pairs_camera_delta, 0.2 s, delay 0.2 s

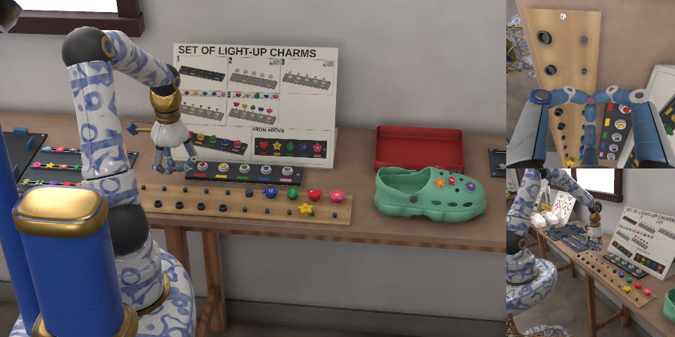R -193 5 2057, 4 82 57, 60 -47 64, 10, tips 0 -13 133, 11 6 133, -12 7 133. Base. Camera 1236, -4 -81 -58

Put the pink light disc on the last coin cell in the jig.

position x=+102 y=-10 z=+11 rotation rx=+0.3 ry=-0.2 rz=+0.3 grip=-10 thumb thumb_x=+0 thumb_y=+2 thumb_z=-2 index index_x=-4 index_y=-2 index_z=-3 middle middle_x=+4 middle_y=-2 middle_z=-3
